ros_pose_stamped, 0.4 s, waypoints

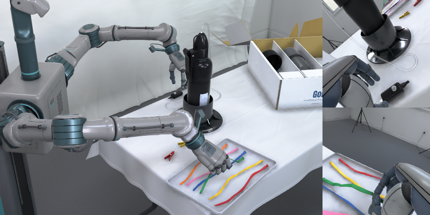R 719 -147 55, 16 37 -91, 86 -51 -6, 0, tips 18 40 104, 20 52 102, 6 33 77, -8 29 69, -17 31 61. L 527 394 58, -2 -3 -100, -78 62 0, 43, tips 15 -18 122, 21 -77 123, 4 -77 123, -12 -78 120, -27 -80 107. Camera 694 -1348 1007, -12 85 -52, 99 14 1
right_pose: {position: {x: 0.7189, y: -0.1470, z: 0.0546}, orientation: {x: -0.853, y: -0.479, z: -0.165, w: 0.126}}
right_gripper: {position: 0.0000}
right_thumb: {thumb_x: 0.0176, thumb_y: 0.0404, thumb_z: 0.1039}
right_index: {index_x: 0.0204, index_y: 0.0524, index_z: 0.1024}
right_middle: {middle_x: 0.0063, middle_y: 0.0332, middle_z: 0.0766}
right_ring: {ring_x: -0.0080, ring_y: 0.0293, ring_z: 0.0695}
right_little: {little_x: -0.0172, little_y: 0.0310, little_z: 0.0614}
left_pose: {position: {x: 0.5272, y: 0.3940, z: 0.0578}, orientation: {x: 0.435, y: -0.900, z: 0.008, w: 0.017}}
left_gripper: {position: 0.0433}
left_thumb: {thumb_x: 0.0148, thumb_y: -0.0184, thumb_z: 0.1216}
left_index: {index_x: 0.0212, index_y: -0.0768, index_z: 0.1229}
left_middle: {middle_x: 0.0041, middle_y: -0.0767, middle_z: 0.1225}
left_ring: {ring_x: -0.0124, ring_y: -0.0778, ring_z: 0.1197}
left_little: {little_x: -0.0274, little_y: -0.0796, little_z: 0.1069}

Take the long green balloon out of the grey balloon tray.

right_pose: {position: {x: 0.6938, y: -0.1323, z: 0.1248}, orientation: {x: -0.849, y: -0.486, z: -0.165, w: 0.127}}
right_thumb: {thumb_x: 0.0181, thumb_y: 0.0433, thumb_z: 0.1025}
right_index: {index_x: 0.0209, index_y: 0.0508, index_z: 0.1010}
right_middle: {middle_x: 0.0063, middle_y: 0.0329, middle_z: 0.0770}
right_ring: {ring_x: -0.0081, ring_y: 0.0292, ring_z: 0.0683}
right_little: {little_x: -0.0168, little_y: 0.0312, little_z: 0.0621}
left_gripper: {position: 0.0434}
left_thumb: {thumb_x: 0.0147, thumb_y: -0.0182, thumb_z: 0.1214}
left_middle: {middle_x: 0.0041, middle_y: -0.0768, middle_z: 0.1226}
left_ring: {ring_x: -0.0125, ring_y: -0.0776, ring_z: 0.1197}
left_little: {little_x: -0.0272, little_y: -0.0795, little_z: 0.1072}
